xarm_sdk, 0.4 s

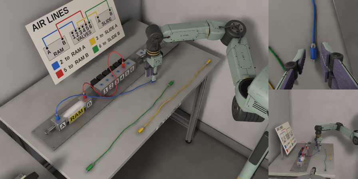R 705 31 869, 0 0 -100, 95 -31 0, 28. Base. Camera 45 873 1879, 47 -51 -72, -73 -68 0
arm.set_servo_cartesian([705.0, 30.7, 869.1, -179.9, 0.1, 71.9])
arm.set_gripper_position(200)
base.move(0.0, 0.0, 0.0)

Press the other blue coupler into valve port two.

arm.set_servo_cartesian([704.9, 30.7, 844.2, -179.9, 0.1, 73.4])
